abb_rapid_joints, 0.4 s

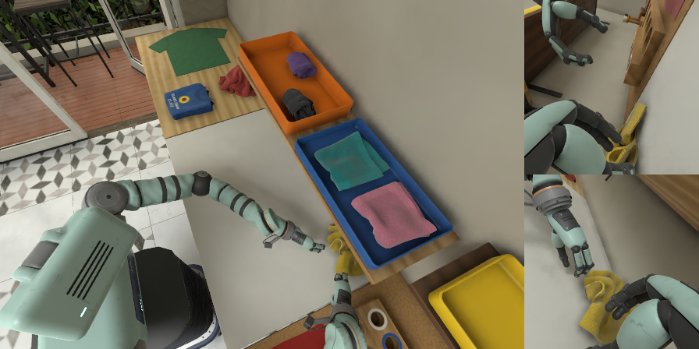R joints 70 66 -40 92 104 -65 8, 639 -221 906, 14 9 -99, 70 70 16, 44, tips 13 11 105, 18 67 105, 3 68 105. L joints 71 25 -52 81 33 -40 21, 672 -72 829, 61 -15 -78, -39 80 -45, 24, tips 13 -21 105, 18 -58 106, 3 -58 105. Torso joints 144. Base. Camera 405 -198 1696, 21 46 -86, 92 -39 1
T_ROB_R: MoveAbsJ [69.7,66.5,-40.0,91.9,104.4,-65.1,7.9], vmax, fine, tool0;
T_ROB_R: g_MoveTo 43.9;
T_ROB_R: Set_thumb [12.7,11.0,104.8];
T_ROB_R: Set_index [17.6,67.2,105.3];
T_ROB_R: Set_middle [3.4,67.7,105.5];
T_ROB_L: MoveAbsJ [71.1,24.7,-51.7,81.2,32.7,-40.1,20.8], vmax, fine, tool0;
T_ROB_L: g_MoveTo 24.5;
T_ROB_L: Set_thumb [12.5,-21.0,104.5];
T_ROB_L: Set_index [17.5,-58.0,105.6];
T_ROB_L: Set_middle [3.1,-58.2,105.3];
Set_torso [144.4];
Set_base [0.0,0.0,0.0];

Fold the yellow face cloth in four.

T_ROB_R: MoveAbsJ [69.6,62.8,-40.8,86.6,103.4,-64.3,4.2], vmax, fine, tool0;
T_ROB_R: g_MoveTo 43.6;
T_ROB_R: Set_thumb [12.8,10.7,104.9];
T_ROB_R: Set_index [17.7,66.6,105.4];
T_ROB_R: Set_middle [3.4,67.5,105.4];
T_ROB_L: MoveAbsJ [72.1,19.2,-51.9,71.9,26.2,-33.2,18.4], vmax, fine, tool0;
T_ROB_L: g_MoveTo 23.8;
T_ROB_L: Set_thumb [12.4,-21.2,104.5];
T_ROB_L: Set_index [17.6,-57.7,105.7];
T_ROB_L: Set_middle [3.0,-58.1,105.3];
Set_base [0.0,-0.1,0.0];
